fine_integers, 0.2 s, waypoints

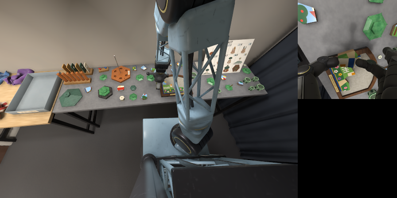R 523 98 91, 16 -4 -99, 97 -19 17, 40, tips 0 -32 158, 30 101 173, 0 31 160, -30 100 174. Base. Head -2 63. Camera 3 202 804, 45 -1 -89, -3 -100 0
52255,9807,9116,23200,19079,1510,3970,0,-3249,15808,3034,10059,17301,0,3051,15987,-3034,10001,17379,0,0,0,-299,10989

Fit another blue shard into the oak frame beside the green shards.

52499,6300,9257,19191,23359,1873,2508,0,-2863,15670,3034,10067,17294,0,2505,15763,-3034,10020,17424,3,0,-1,-280,10992
